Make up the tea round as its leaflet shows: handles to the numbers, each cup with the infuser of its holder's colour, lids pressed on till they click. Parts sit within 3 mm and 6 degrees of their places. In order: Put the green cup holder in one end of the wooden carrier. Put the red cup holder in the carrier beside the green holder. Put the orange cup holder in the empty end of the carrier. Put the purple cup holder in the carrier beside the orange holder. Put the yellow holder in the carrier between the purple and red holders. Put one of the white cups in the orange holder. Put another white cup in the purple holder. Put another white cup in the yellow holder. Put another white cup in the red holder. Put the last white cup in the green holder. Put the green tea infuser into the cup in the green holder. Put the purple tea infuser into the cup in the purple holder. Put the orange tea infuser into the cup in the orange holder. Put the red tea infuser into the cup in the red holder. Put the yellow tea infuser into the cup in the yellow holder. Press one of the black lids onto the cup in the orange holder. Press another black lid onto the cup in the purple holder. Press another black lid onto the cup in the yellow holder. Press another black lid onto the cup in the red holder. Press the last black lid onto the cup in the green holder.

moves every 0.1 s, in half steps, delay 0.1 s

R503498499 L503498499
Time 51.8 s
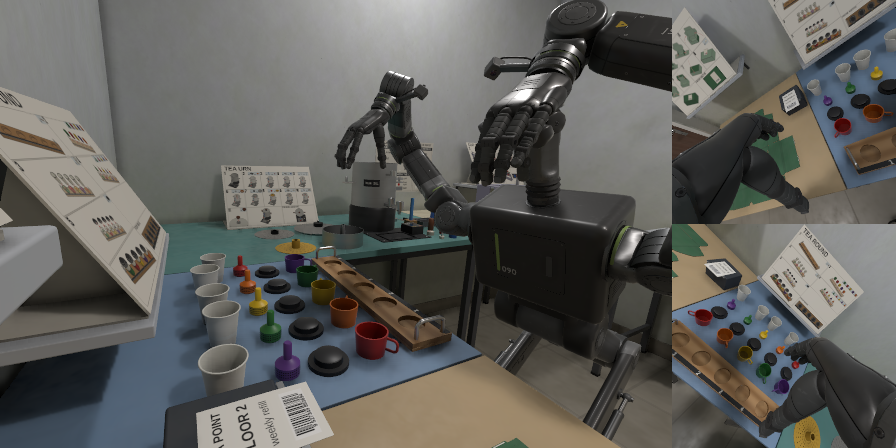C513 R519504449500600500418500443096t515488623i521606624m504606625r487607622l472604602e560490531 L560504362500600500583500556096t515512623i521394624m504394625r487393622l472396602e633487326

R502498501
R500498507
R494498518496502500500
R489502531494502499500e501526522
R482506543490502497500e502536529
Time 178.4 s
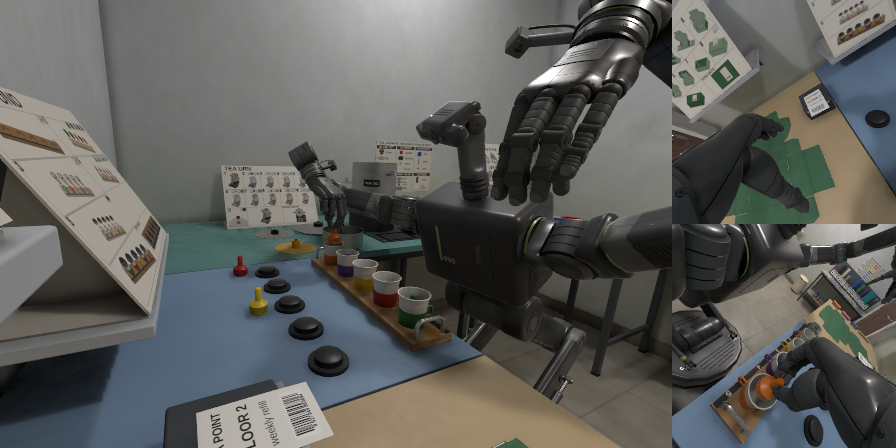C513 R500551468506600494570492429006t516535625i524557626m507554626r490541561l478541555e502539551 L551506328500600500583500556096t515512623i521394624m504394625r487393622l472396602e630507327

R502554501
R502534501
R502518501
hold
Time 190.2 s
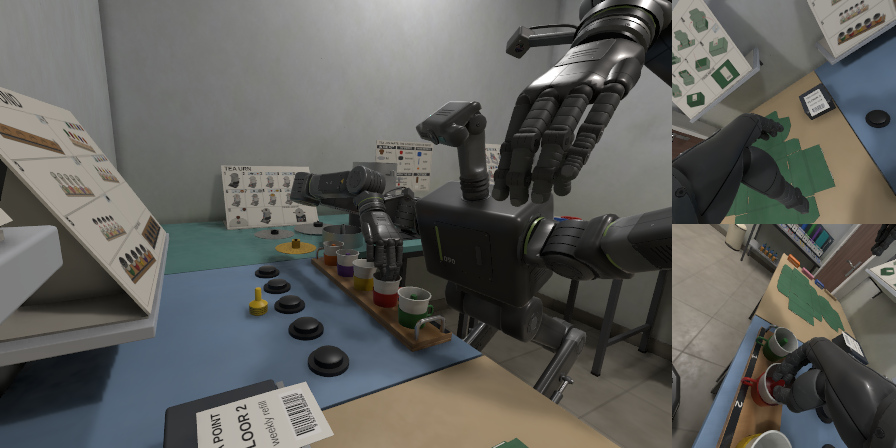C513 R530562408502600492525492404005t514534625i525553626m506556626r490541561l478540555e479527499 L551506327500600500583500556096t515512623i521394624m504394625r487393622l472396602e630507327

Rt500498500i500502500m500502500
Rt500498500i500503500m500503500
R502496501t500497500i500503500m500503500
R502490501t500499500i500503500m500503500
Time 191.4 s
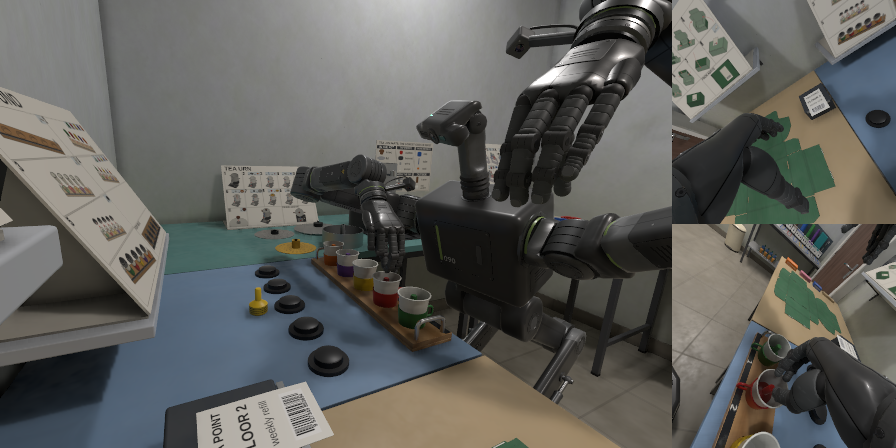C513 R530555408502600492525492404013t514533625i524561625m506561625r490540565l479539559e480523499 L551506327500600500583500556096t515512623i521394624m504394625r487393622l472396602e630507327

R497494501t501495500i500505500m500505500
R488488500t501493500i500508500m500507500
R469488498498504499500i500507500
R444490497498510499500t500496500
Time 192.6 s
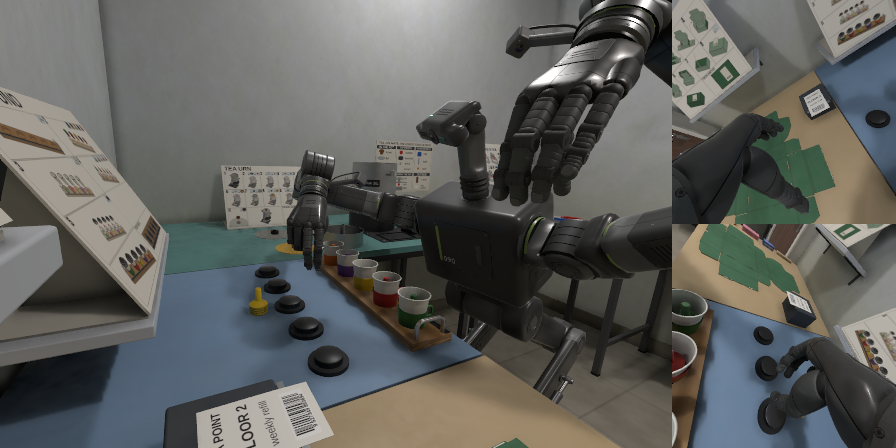C513 R485553403499600492485492401028t515525625i524568625m506568625r490540566l479539559e480527506 L551506328500600500583500556096t515512623i521394624m504394625r487393622l472396602e630507327

R394506491499534502500
R401516491499532502500
R421532493500528500500
R449544496499522502500
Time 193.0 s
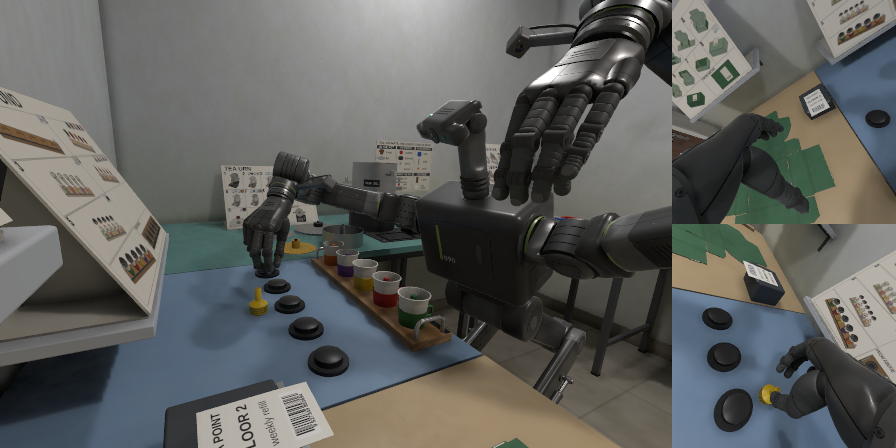C513 R465557401498600493464493407028t515525625i524568625m506568625r490540566l479539559e479528504 L551506328500600500583500556096t515512623i521394624m504394625r487393622l472396602e630507327

R478536499499514502500
R495518501
hold
hold
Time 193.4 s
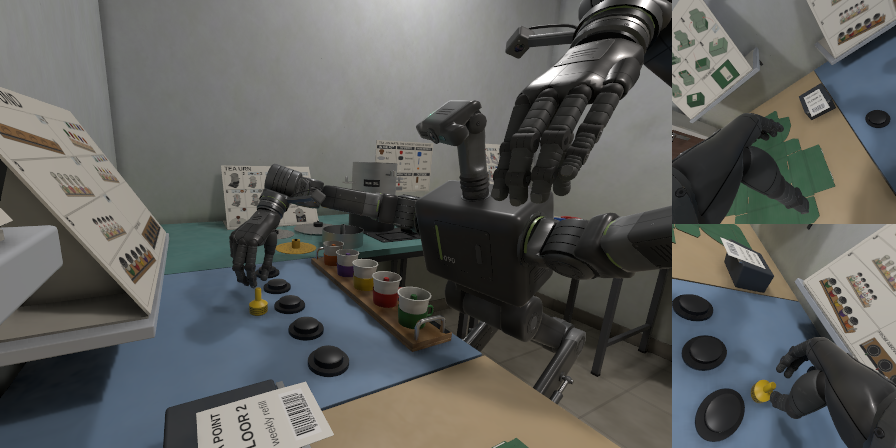C513 R462562401497600493458492410028t515525625i524568625m506568625r490540566l479539559e479530504 L551506328500600500583500556096t515512623i521394624m504394625r487393622l472396602e630507327

R502498501
R502500501500502500500t500504500i500497500m500498500
R502512501t500507500i500495500m500495500
R502524501i500495500
R502528501t500505500i500494500m500495500e499508502
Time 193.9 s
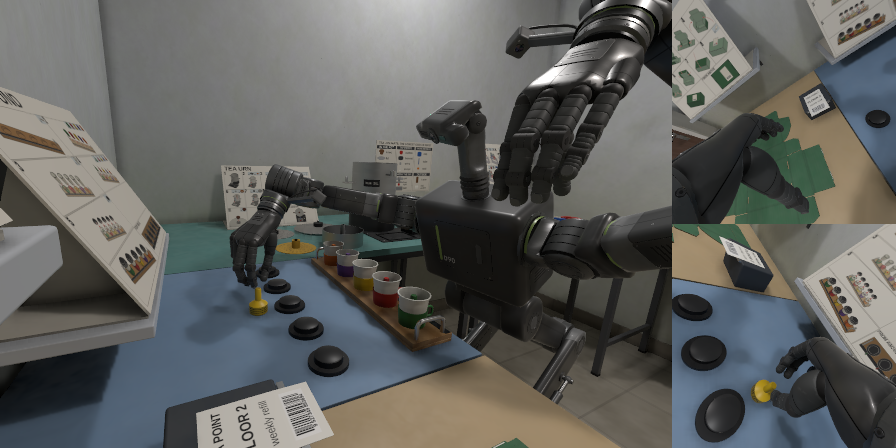C513 R462564401497600493457492410020t515530625i524565626m506565625r490540566l479539559e479531504 L551506328500600500583500556096t515512623i521394624m504394625r487393622l472396602e630507327

R502522501t500505500i500494500m500495500
Rt500505500i500494500m500495500
Rt500505500i500494500m500495500
R502498501t500505500i500494500m500495500
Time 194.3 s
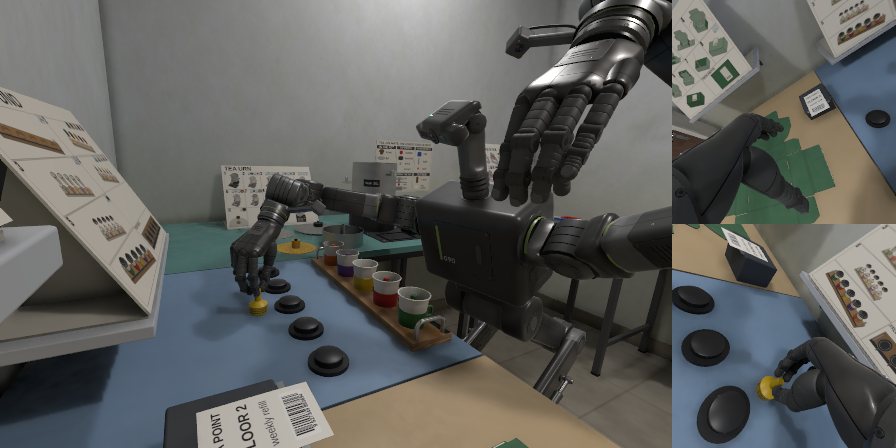C513 R462568401497600493457492410009t515535625i524559626m506559625r490540566l479539559e479531504 L551506328500600500583500556096t515512623i521394624m504394625r487393622l472396602e630507327

Rt500500499i500499499m500495500
Rt500500499m500497500
Rt500507498i499495498m500499499r500500499
Rt500509498r500500497l500500498
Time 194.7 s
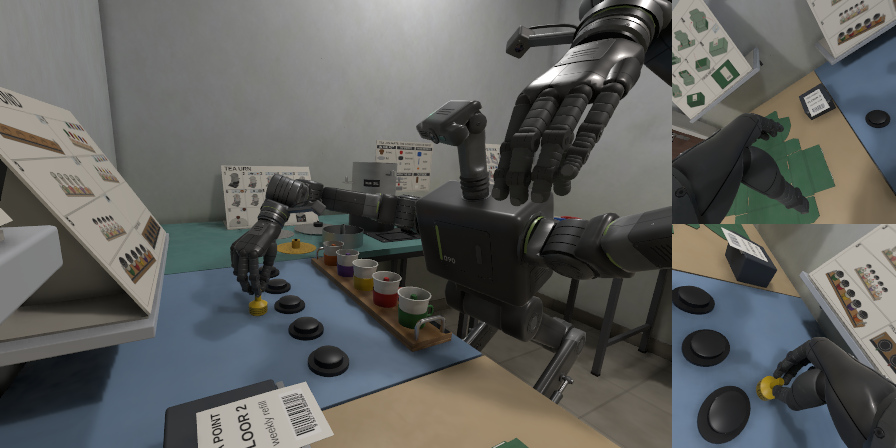C513 R462568400497600493457492410007t515535625i524557625m506555626r490540566l479539559e479531504 L551506328500600500583500556096t515512623i521394624m504394625r487393622l472396602e630507327

hold
Rt501506498r500500497l500500497
Rm500498499r500501498
Rr500501498l500501498
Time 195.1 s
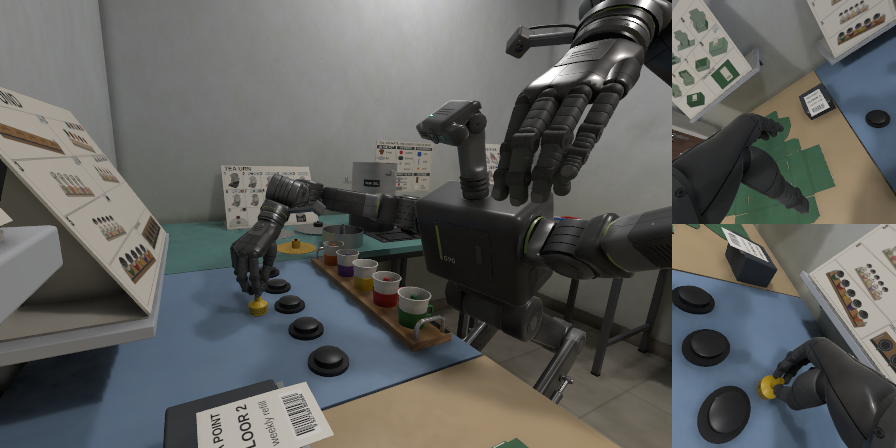C513 R462568400497600493457492410005t514536624i524556626m506557625r490540562l479539556e479531504 L551506328500600500583500556096t515512623i521394624m504394625r487393622l472396602e630507327

R501496503
R501486503
R502472504
R505450503499494502500
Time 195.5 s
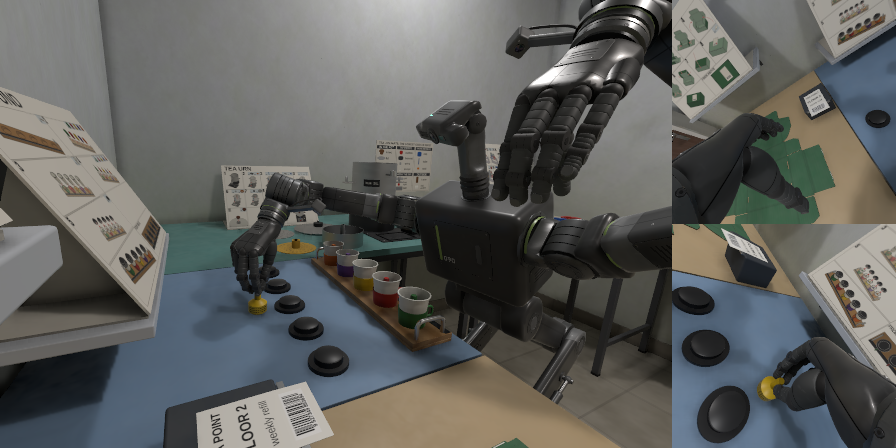C513 R462565401497600493457492410005t514536624i524556626m506556625r490541561l478540555e479531504 L551506328500600500583500556096t515512623i521394624m504394625r487393622l472396602e630507327

R512434507501486503500
R529420514502476501500
R547418523500470500500
R567430532500466500500e507480523
